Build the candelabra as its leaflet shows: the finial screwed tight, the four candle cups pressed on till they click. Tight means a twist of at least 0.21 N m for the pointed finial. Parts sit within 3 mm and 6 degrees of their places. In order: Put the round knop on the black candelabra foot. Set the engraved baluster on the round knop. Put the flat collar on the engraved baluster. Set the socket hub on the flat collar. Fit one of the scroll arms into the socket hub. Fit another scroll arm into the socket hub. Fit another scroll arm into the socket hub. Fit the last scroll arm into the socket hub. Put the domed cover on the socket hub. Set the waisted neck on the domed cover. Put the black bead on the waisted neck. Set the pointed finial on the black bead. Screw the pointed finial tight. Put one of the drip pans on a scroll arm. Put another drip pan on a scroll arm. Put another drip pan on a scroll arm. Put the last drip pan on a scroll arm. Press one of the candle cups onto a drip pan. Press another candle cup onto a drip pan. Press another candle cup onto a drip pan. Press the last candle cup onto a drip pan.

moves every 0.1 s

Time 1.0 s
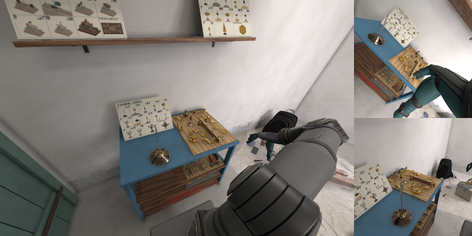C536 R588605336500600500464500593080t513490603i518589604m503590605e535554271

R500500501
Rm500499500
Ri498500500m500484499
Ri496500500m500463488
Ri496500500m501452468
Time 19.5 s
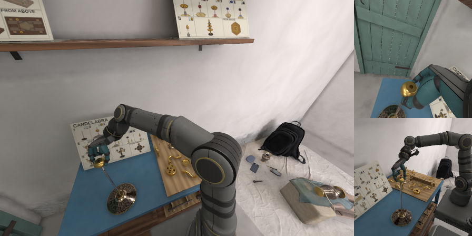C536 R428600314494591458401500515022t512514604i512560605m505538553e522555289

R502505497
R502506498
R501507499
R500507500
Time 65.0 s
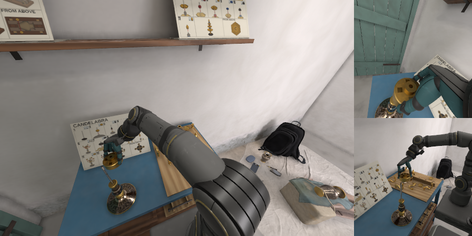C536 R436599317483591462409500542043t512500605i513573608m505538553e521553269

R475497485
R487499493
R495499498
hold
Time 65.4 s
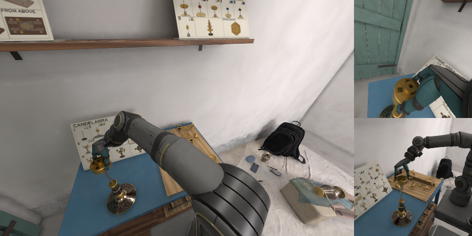C536 R429599314480591463413500548043t513500605i513573608m505538553e520553267

hold
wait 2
R501499501500501500500
hold
hold
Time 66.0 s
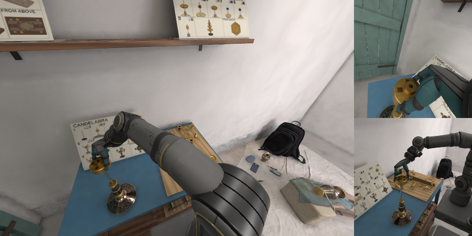C536 R429599313479591464413500549043t513500605i513573608m505538553e520553267

hold
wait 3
R501499502500500501500
R499501503500500503500
R498502504500500504500
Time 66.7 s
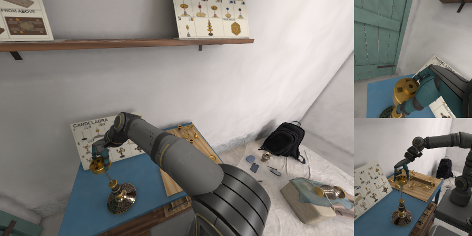C536 R429599314478591464413499549043t513500605i513573608m505538553e520553267

R498504504499500504500
R499505503
R500506501i501477498
R501507501
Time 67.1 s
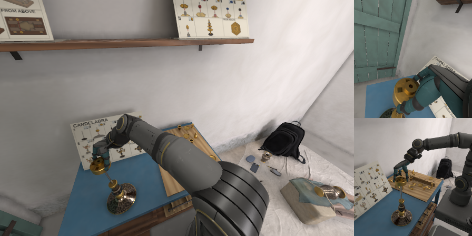C536 R428601314476590463413497549043t513500605i513573608m505538553e521553268

R501507501
R501506501
R501504501
hold
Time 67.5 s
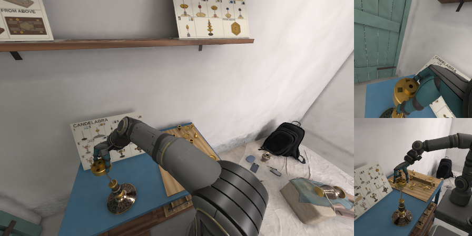C536 R428603314475590463413497549043t513500605i512573608m505538553e521553269

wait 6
R502499501
hold
hold
hold
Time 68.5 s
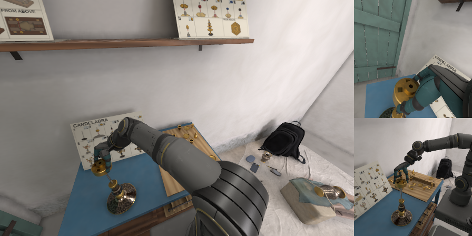C536 R428604314475590463413497549043t513500605i512573608m505538553e521553269

R501513501
R501528501
R501547501
R501557501
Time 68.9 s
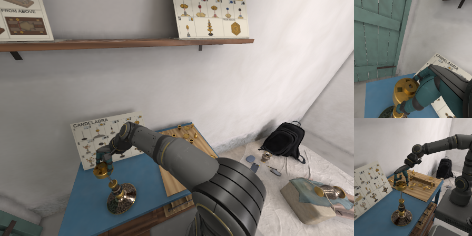C536 R428610314475589463413496549043t513500605i512573608m505538553e521553271

R501559501
R501555501
R501545500
R501534500e502505528
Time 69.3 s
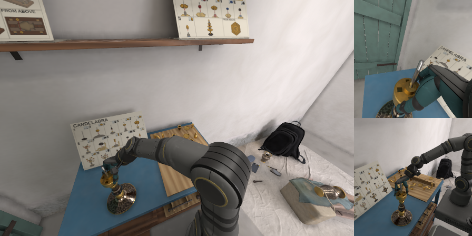C536 R428628314475589463413497549043t513500605i512573608m505538553e521553281

R501521500
hold
hold
hold
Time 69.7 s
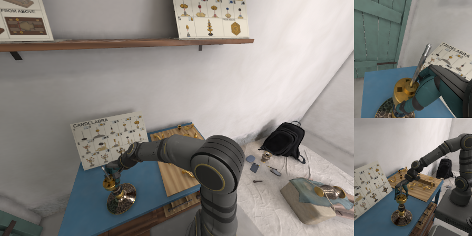C536 R428633314475590463413496549043t514500605i512573608m505538553e521554285

hold
R500499501
Rt501538495
hold
hold
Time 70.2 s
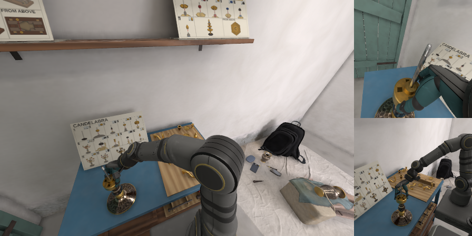C536 R428633314475590463413497549043t513500605i512573608m505538553e521554285

hold
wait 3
Rt501537496i502479499
Rt500518500i500490500
Rt500499500i500501500
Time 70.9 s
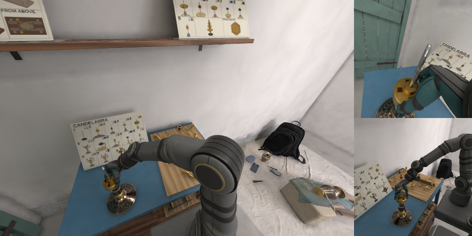C536 R428633314475590463413497549044t513499605i513573608m505538553e521554285

R507495511
R516488527i500501500
R527484543502503499500t500501500
R534485551505507497500
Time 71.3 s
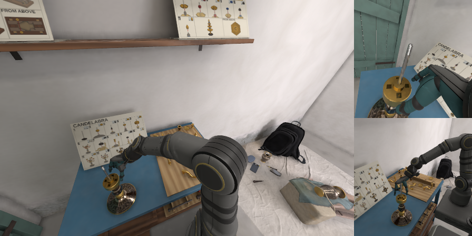C536 R432630322475590464414496550045t513498605i513574608m505538553e522554285

R538494553507511495500t500497500i500504499m500499504
R540505552509515493500t500496500i500507499m500499506
R541515551509517491500i500508498m500499507
R541521551510519489500i500508498m500500505
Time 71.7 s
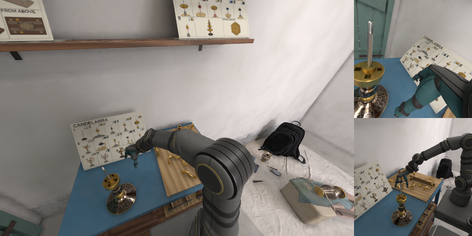C536 R444631338477594476422497562050t513494604i513578607m505536559e523554283

R541523550509519488500m500500504
R541524550508519488500i500505499
R541524550507519487500i500505499
R540524551506519487500
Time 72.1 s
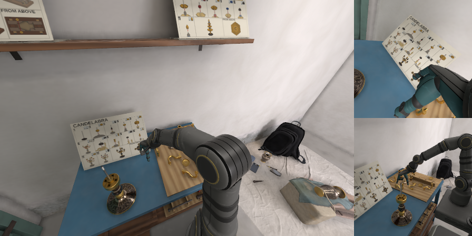C536 R457639354486598487436501577053t513494604i513583606m505536562e524554287

R540523550505519486500
R538523549503518486500
R535521545502517487500
R531518540501515488500
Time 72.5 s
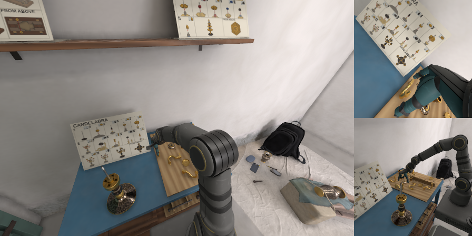C536 R468646369498600492452506587053t513494604i513584606m505536562e521557294

R523513530501511491500
R515508518
hold
hold
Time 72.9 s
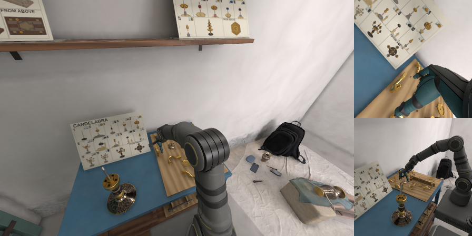C536 R473648375503600492459508591053t513494604i513584606m505536562e518559298

hold
hold
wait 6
R494510500t500504500i500498500
R489520499t500509500i500493500
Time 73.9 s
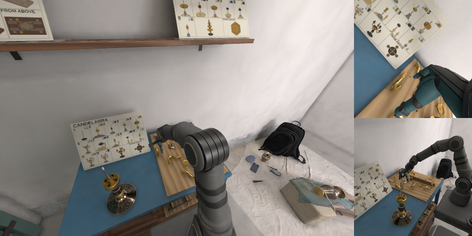C536 R473649375503600492459508591052t513495605i513583606m505536562e518559298

R487528499501499500500t500512500i500490500
R489528499t500511500i500490500
R494524500t500511500i500490500
R497519500t500511500i500490500
